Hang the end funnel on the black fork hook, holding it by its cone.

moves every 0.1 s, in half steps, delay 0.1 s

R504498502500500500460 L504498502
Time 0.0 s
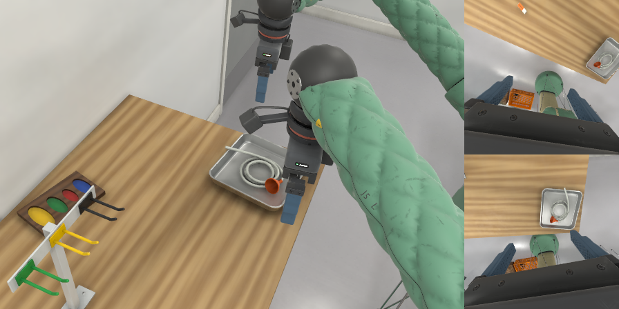C544 R533657471500600500522500598110e612622567 L537637371500600500522500598110e592605259

R507512499500498500460
R512532492501496498460
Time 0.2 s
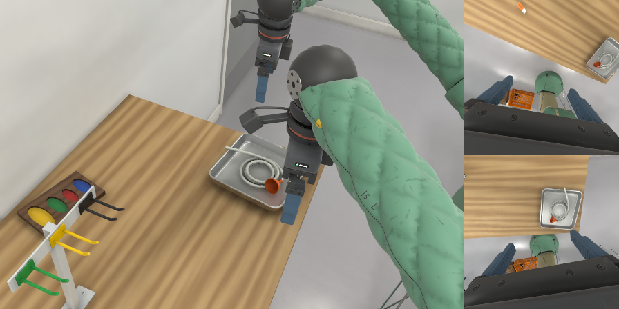C544 R533658470500600500521500598089e612622567 L537637371500600500522500598110e592605259

R517554488503488495475
R519570487502478492500e475534497
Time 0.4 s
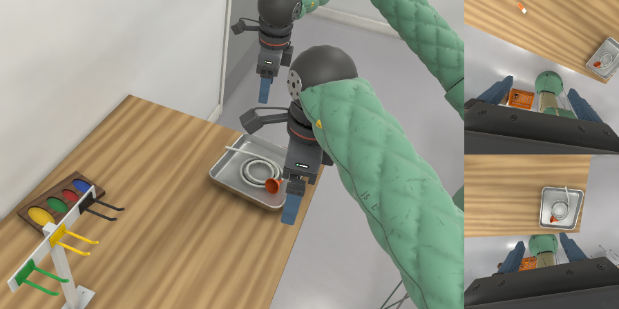C544 R535664469502600501517498598067e611625567 L537637371500600500522500598110e592605259

R524580487503470488500e473536496
R525578489505468489500e469534490
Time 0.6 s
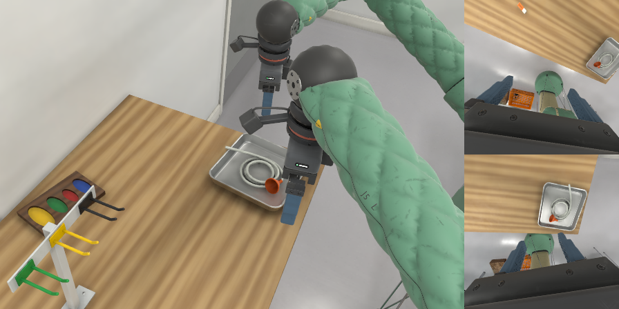C544 R537673467506600503506497600064e609628567 L537637371500600500522500598110e592605259

R524576491507468490500
R524578496508468488500
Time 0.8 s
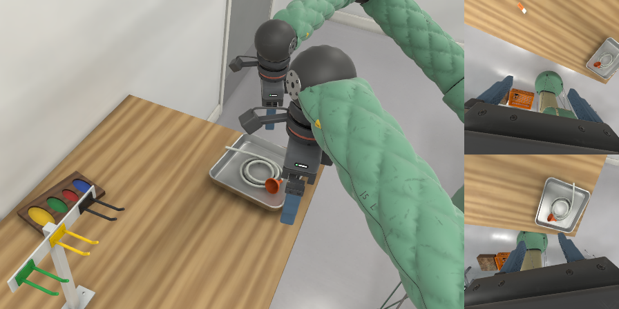C544 R539682466509599507494494600064e606632567 L537637371500600500522500598110e592605259

R523582498508468488500
R521582499509468491500e468538487
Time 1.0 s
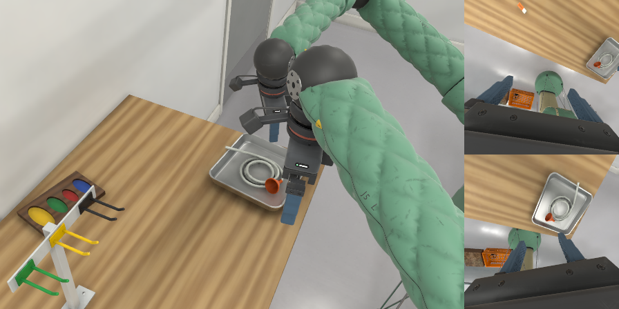C544 R542692466513599511481491598064e603636566 L537637370500600500522500598110e592605259

R519578502511468492500e471532486
R520578505511468492500e474536490 L504496502
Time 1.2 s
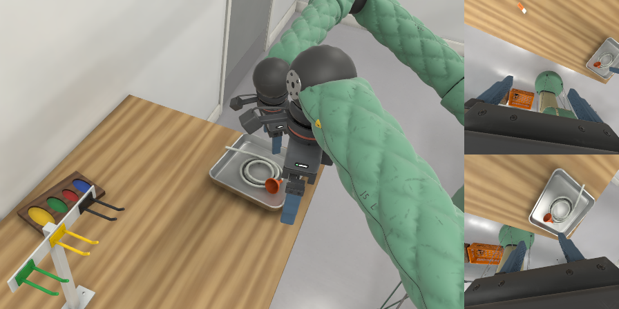C544 R543701466514597517468488594064e601639565 L537637371500600500522500598110e592605259

R520578509511468492500e476538491
R518580513511468492500e475538488
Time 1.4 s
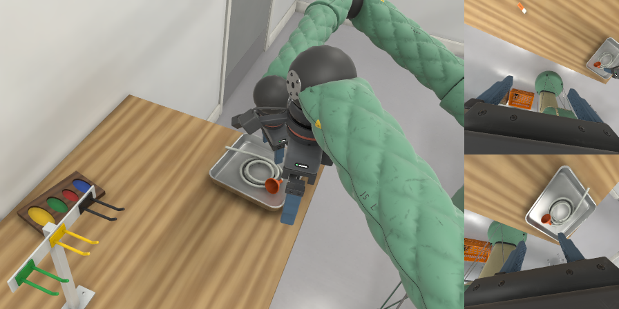C544 R545710467515596523457486589064e598643564 L537637370500600500522500598110e592605259

R517578517511468492500e476538489
R515578520511466494500e480536491
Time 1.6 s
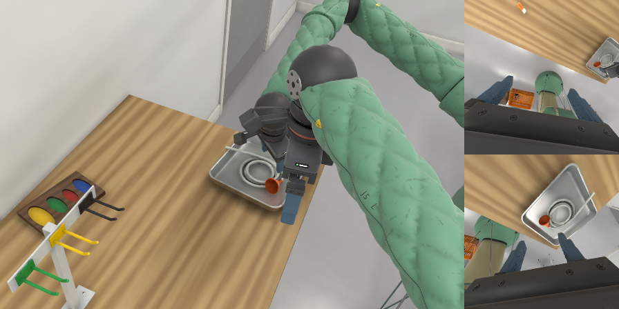C544 R547719468515595529445484582064e596646563 L537637371500600500522500598110e592605259

R514574522511472496500e485534495
R515574525508478497500e489540499
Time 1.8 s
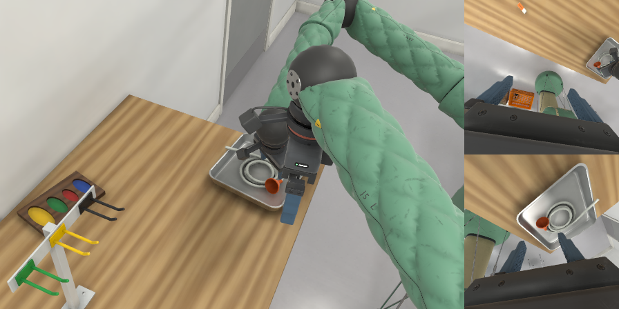C544 R548728471513593534436481575064e595650563 L537637371500600500522500598110e592605259

R513566524505486498500e493536501
R510554522
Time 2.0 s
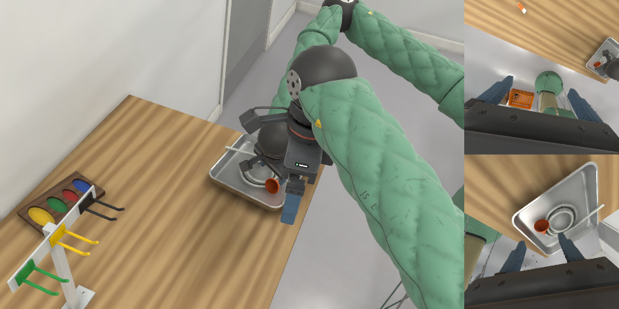C544 R549735473512592537432481570064e595653564 L537637371500600500522500598110e592605259

R507532514
R504510506
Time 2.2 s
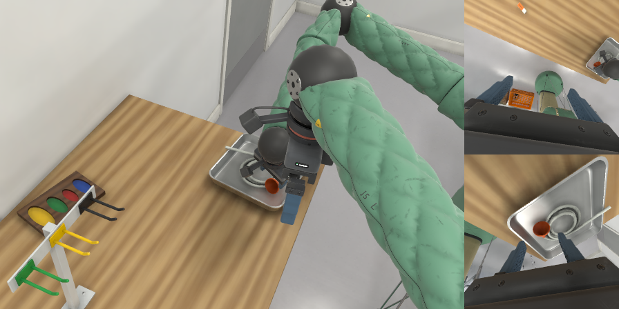C544 R550740475512592537432480570064e596655565 L537637371500600500522500598110e592605259

hold
hold
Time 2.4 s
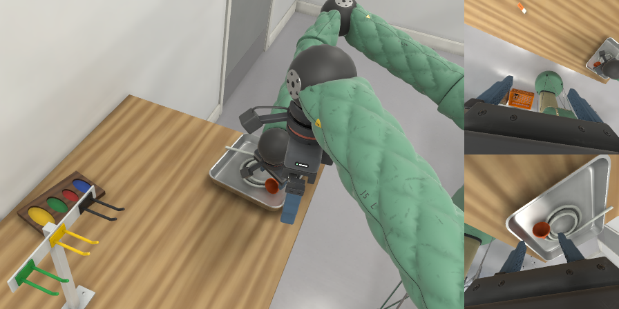C544 R550740475512592537432480570064e596656565 L537637371500600500522500598110e592605259

hold
hold
hold
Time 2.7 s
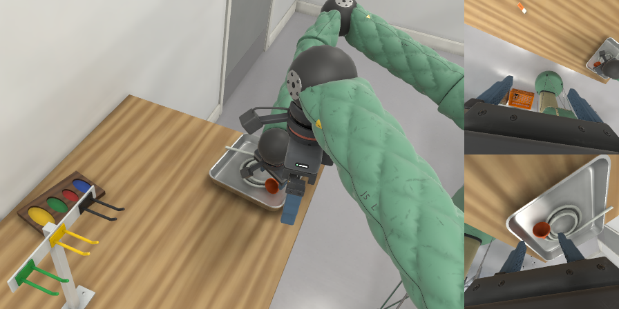C544 R550740475512592537432480570064e596656565 L537637371500600500522500598110e592605259

R504496502
hold
R504496502
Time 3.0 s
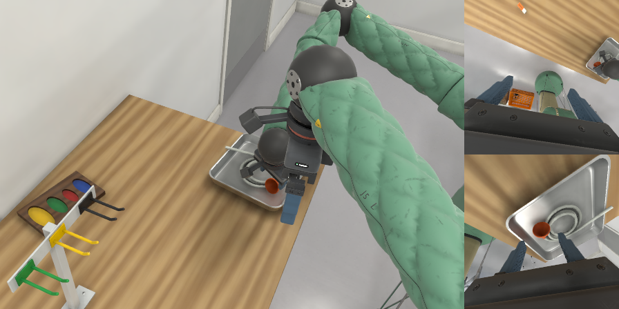C544 R550740475512592537432480570064e596655565 L537637371500600500522500598110e592605259

hold
hold
R505514509499500502500
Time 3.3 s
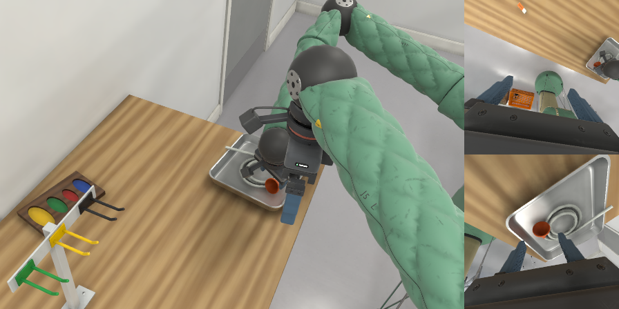C544 R550740475512592537432480570064e596655565 L537637371500600500522500598110e592605259

R508532515
R512548521497500501500
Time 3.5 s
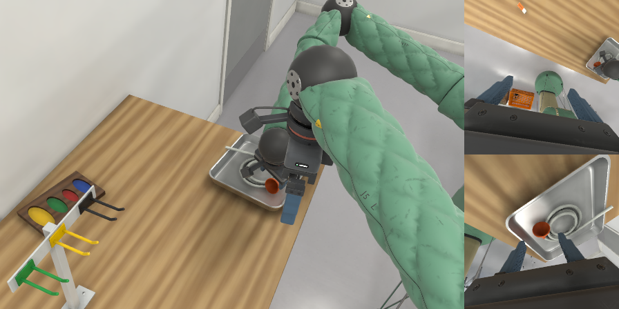C544 R550742476511592537432480570064e597658566 L537637370500600500522500598110e592605259

R511552525496500503500
R510548522
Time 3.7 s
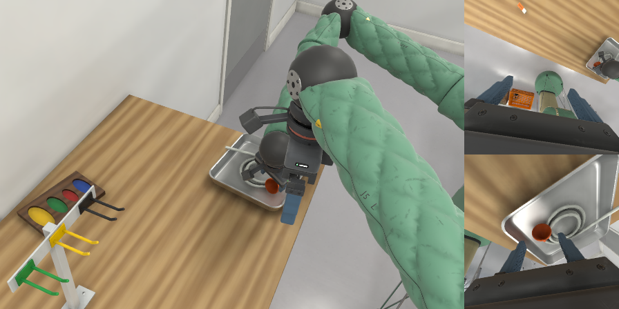C544 R551748479511593536432481571064e599661568 L537637371500600500522500598110e592605259

R508540517
R505530513
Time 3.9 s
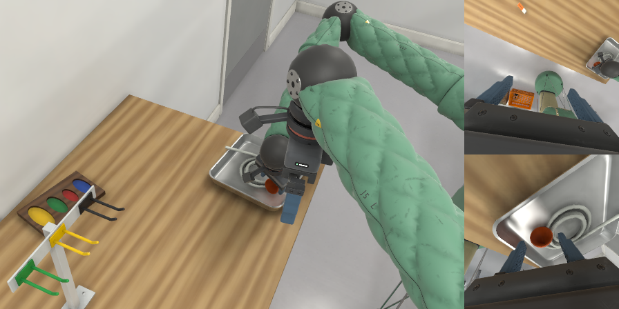C544 R552753481510593536432481571064e599664569 L537637371500600500522500598110e592605259

R505520509e498510499
R504510506
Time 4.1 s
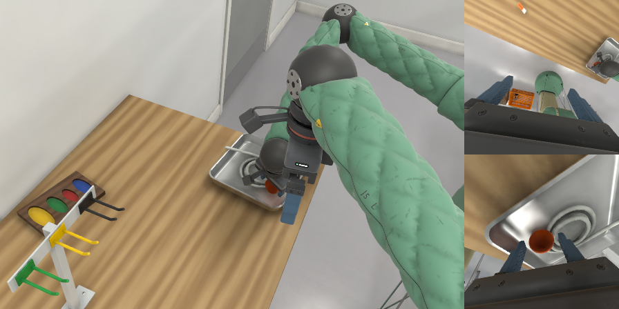C544 R552756482510593536432481571064e600665570 L537637371500600500522500598110e592605259

hold
hold
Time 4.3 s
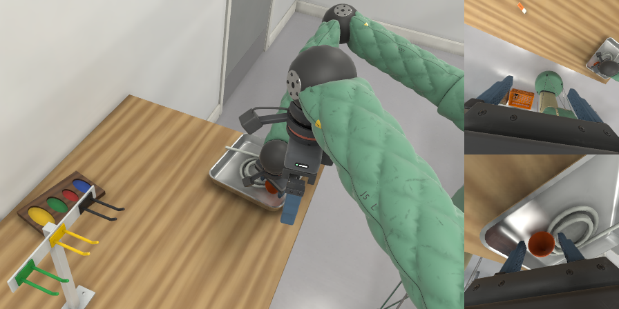C544 R552757482510593536432480571064e600665570 L537637370500600500522500598110e592605259

R502498501500500500491
hold
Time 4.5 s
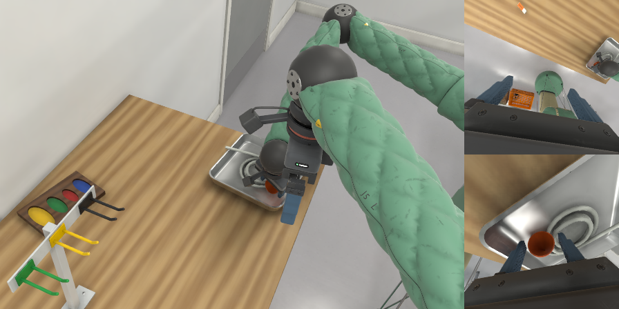C544 R552757482510593536432480571064e600665570 L537637371500600500522500598110e592605259

hold
R502496501500500500491
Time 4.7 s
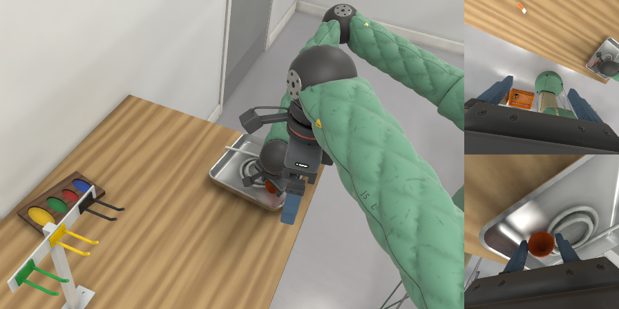C544 R552758482510593536432480571055e600665570 L537637371500600500522500598110e592605259

hold
R504498502499500502491
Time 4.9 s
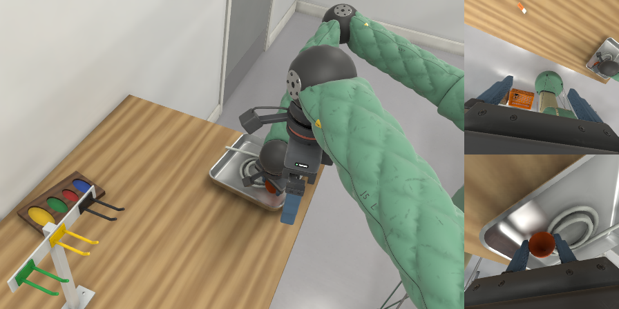C544 R552757482510593536432481571049e600665570 L537637371500600500522500598110e592605259

hold
R502498501500500500500
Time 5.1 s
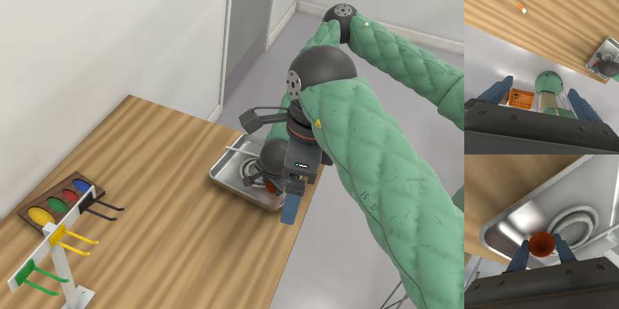C544 R553757483510593535432480571048e600665570 L537637371500600500522500598110e592605259

hold
hold
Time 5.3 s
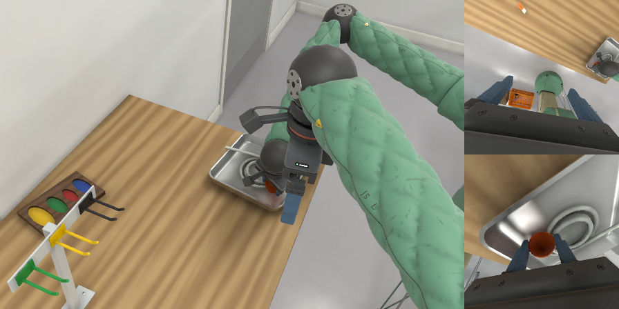C544 R552757482510593536432480571048e600665570 L537637371500600500522500598110e592605259

hold
R502474501
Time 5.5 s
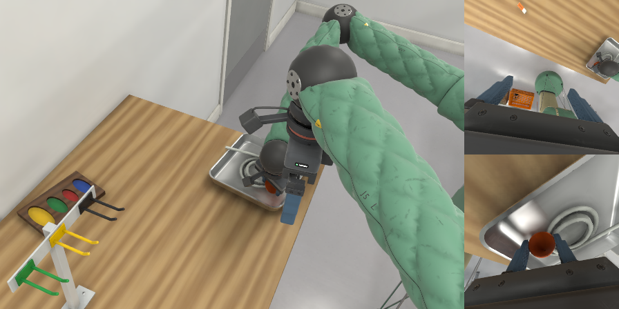C544 R552757482510593536432480571048e600665570 L537637371500600500522500598110e592605259

R501446498
R498422495496504503500
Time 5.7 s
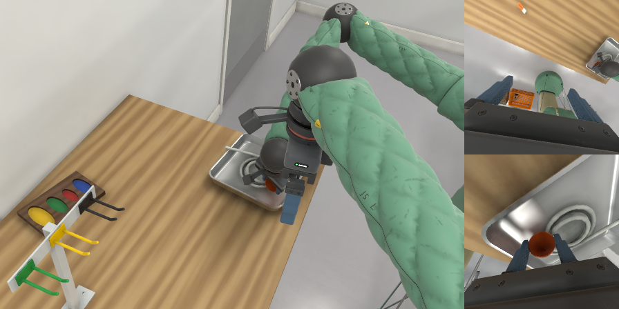C544 R552752482510593536432480571048e600662570 L537637371500600500522500598110e592605259

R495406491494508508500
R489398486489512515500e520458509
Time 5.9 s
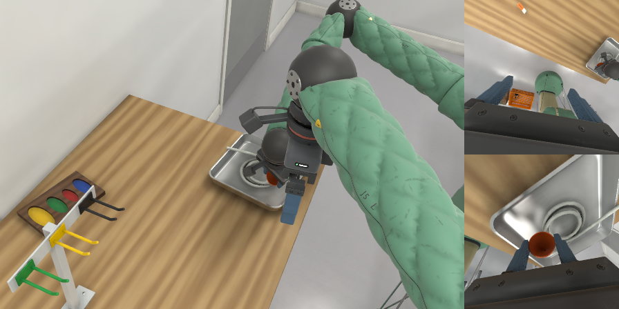C544 R552742481508594533435480573048e603658572 L537637371500600500522500598110e592605259

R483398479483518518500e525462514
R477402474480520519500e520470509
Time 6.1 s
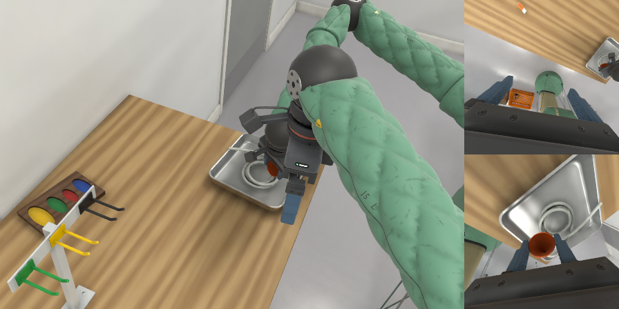C544 R549731479503596526441481578048e606653573 L537637371500600500522500598110e592605259

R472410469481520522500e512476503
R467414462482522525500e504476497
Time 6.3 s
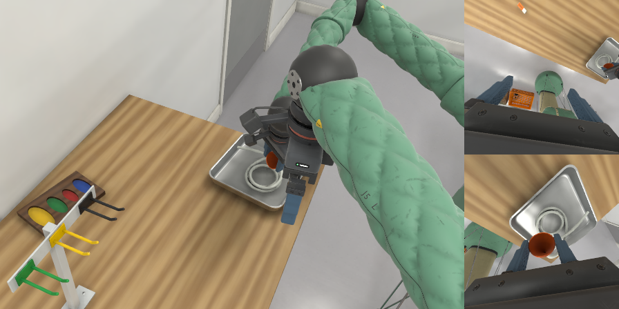C544 R546721475497598519449482584048e608650574 L537637371500600500522500598110e592605259

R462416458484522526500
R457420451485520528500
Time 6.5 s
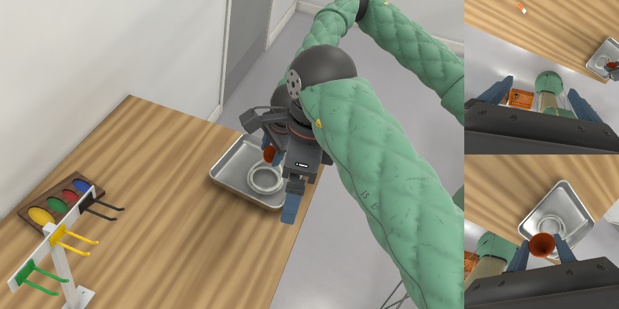C544 R542712470490599513458483589048e608646573 L537637371500600500522500598110e592605259

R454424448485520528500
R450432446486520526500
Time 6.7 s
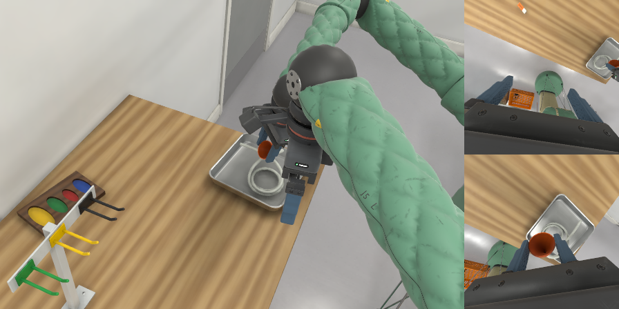C544 R537704464480598509467485593048e606644571 L537637371500600500522500598110e592605259

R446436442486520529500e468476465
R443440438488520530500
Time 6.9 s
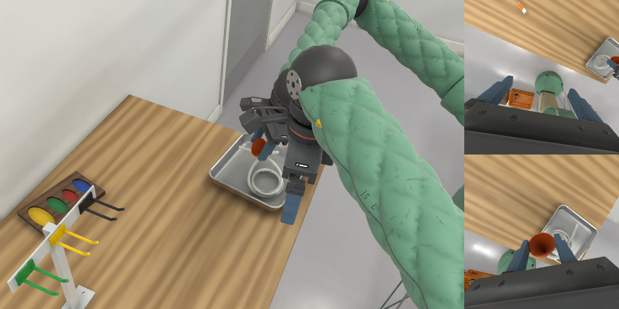C544 R529695456468595505478487597048e603641567 L537637371500600500522500598110e592605259

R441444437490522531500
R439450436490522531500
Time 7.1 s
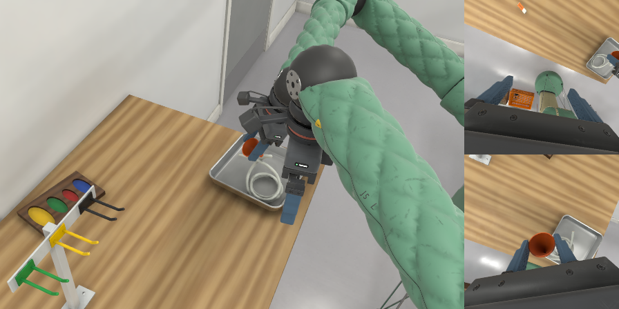C544 R524691450461592505485488598048e598638562 L537637371500600500522500598110e592605259

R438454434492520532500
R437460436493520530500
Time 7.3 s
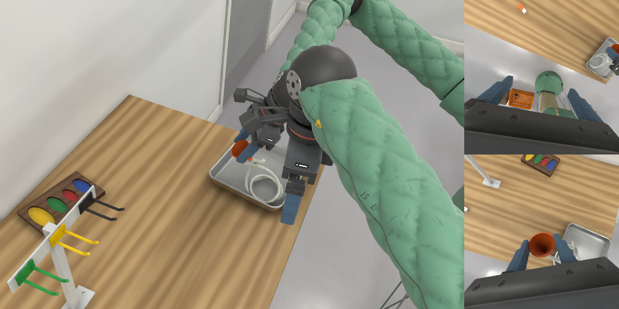C544 R517686443451587505495491599048e593635556 L537637370500600500522500598110e592605259

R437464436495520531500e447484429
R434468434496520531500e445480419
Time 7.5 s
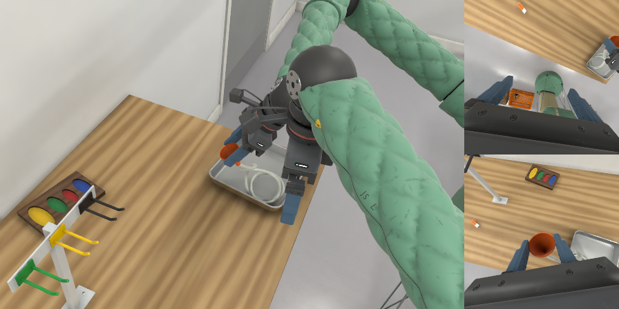C544 R509682435442581508503493600048e588633548 L537637371500600500522500598110e592605260

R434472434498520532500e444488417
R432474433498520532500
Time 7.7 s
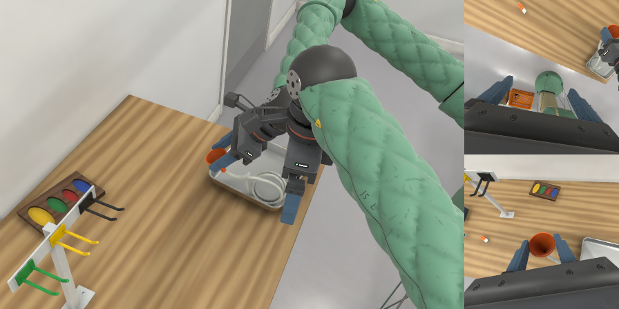C544 R502680428434575512512495599048e583630539 L537637370500600500522500598110e592605260

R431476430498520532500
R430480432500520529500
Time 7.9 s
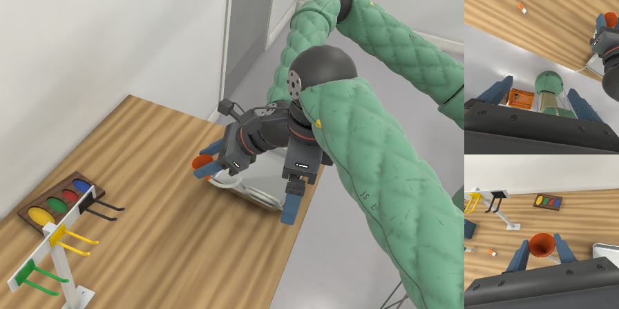C544 R494677419427567516520498598048e577629529 L537637370500600500522500598110e592605260

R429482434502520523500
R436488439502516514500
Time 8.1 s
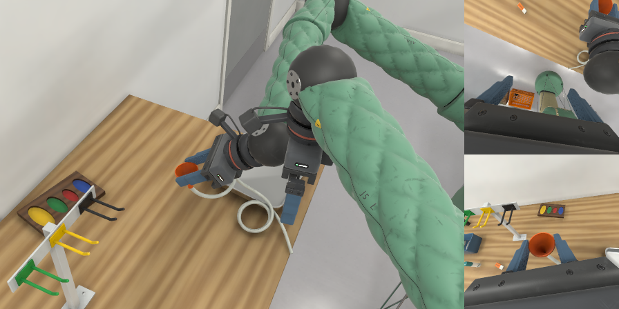C544 R486676412423560522528500596048e572629517 L537637370500600500522500598110e592605260

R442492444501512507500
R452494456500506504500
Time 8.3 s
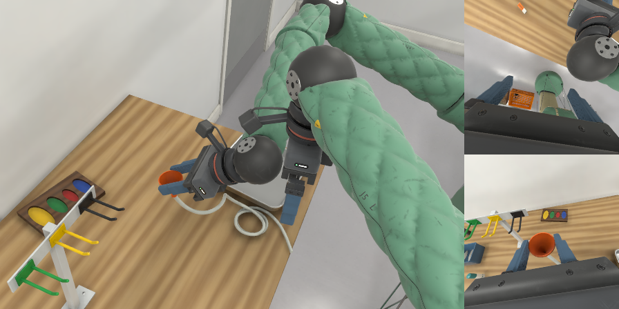C544 R479675405423558526533500595048e569629508 L537637370500600500522500598110e592604260

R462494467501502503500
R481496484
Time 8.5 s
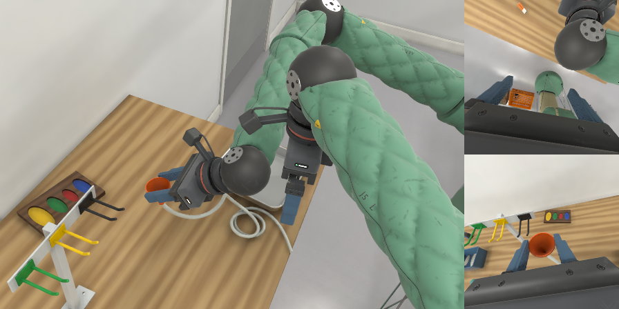C544 R475675401423557527534500594048e567629502 L537637371500600500522500598110e592604260

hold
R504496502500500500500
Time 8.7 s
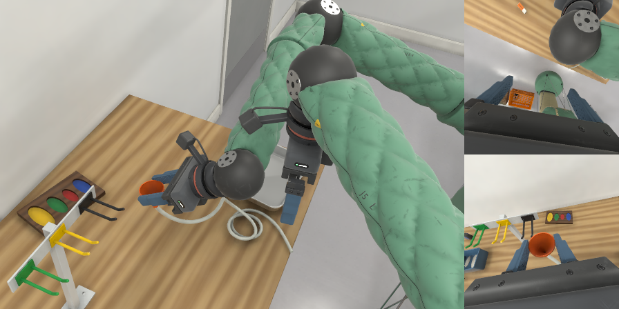C544 R474675400423557527533500594048e566629501 L537637371500600500522500598110e592604260

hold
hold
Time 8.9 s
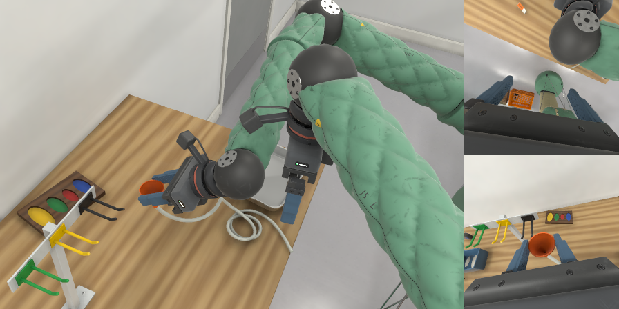C544 R474675400423557528534500594048e566629501 L537637371500600500522500598110e592604260

R502498501
hold
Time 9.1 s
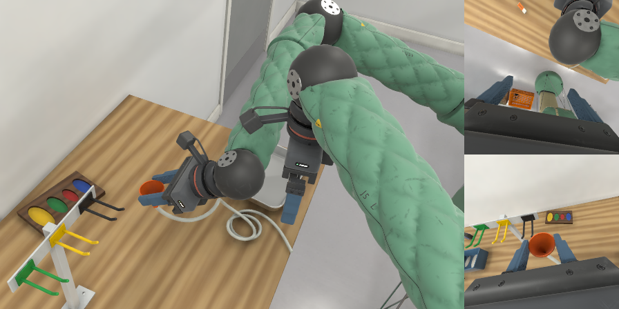C544 R474675400423557528534500594048e566629501 L537637370500600500522500598110e592604260

R490500493501502503500
R474502479501504507500
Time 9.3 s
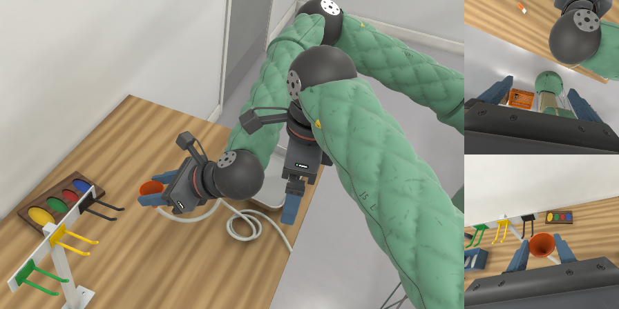C544 R473675399423557528534500594048e566630499 L537637371500600500522500598110e592604260

R463506472500504509500
R455506473501506512500
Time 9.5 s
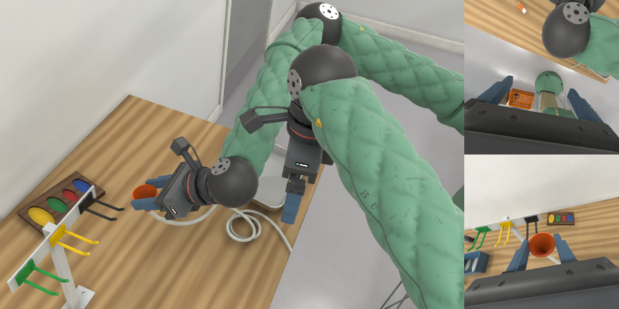C544 R468676396422554530536501593048e564631494 L537637371500600500522500598110e592604260

R455504483
R460500497
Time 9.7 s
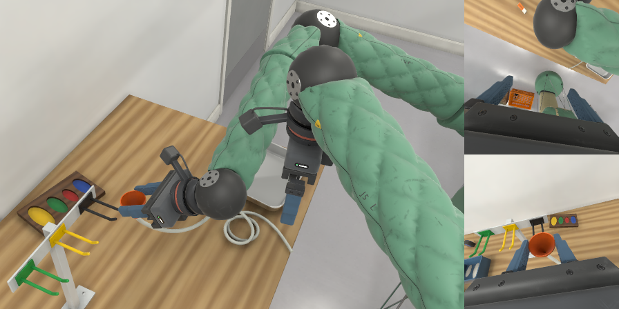C544 R463677393421552532538501593048e563632489 L537637370500600500522500598110e592604260

R462496511499500502500
R463496518
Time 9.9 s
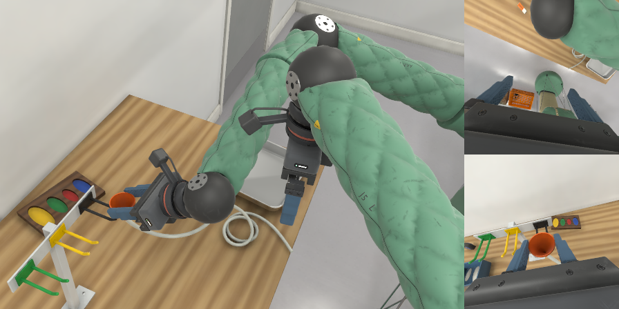C544 R458677394420552532538502592048e562633488 L537637371500600500522500598110e592604260

R466498517
R468500516
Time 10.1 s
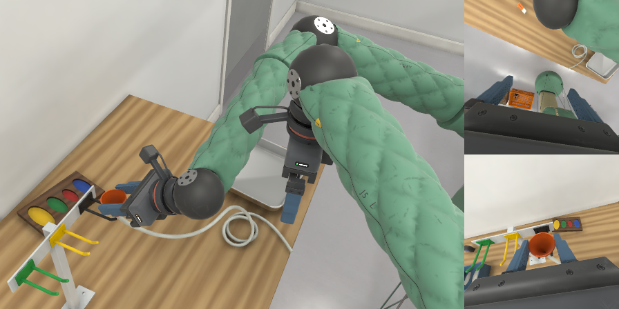C544 R454677396420552532538502592048e562634487 L537637371500600500522500598110e592604260

R471504515
R476510513
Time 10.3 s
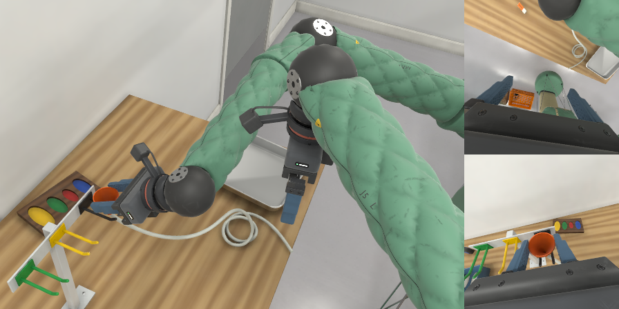C544 R450678397420552532538502593048e562635487 L537637370500600500522500598110e592604260

R484516510
R492516507
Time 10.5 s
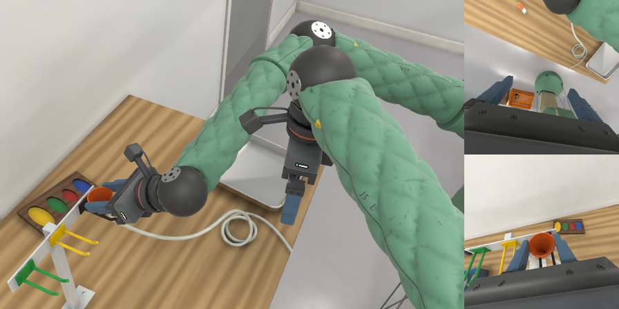C544 R448680398420552532538502593048e561637487 L537637370500600500522500598110e592604260

R498516504
R504514502
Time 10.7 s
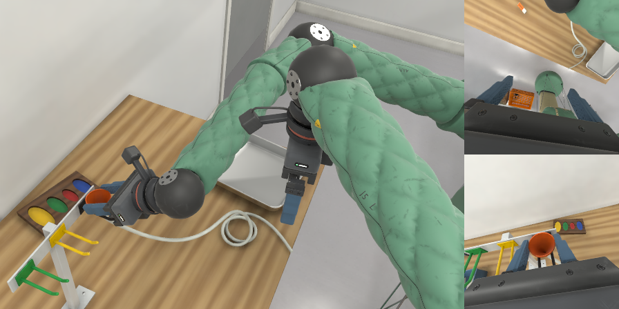C544 R447682398420551532538502593048e561638487 L537637371500600500522500598110e592604260

R504508502
hold
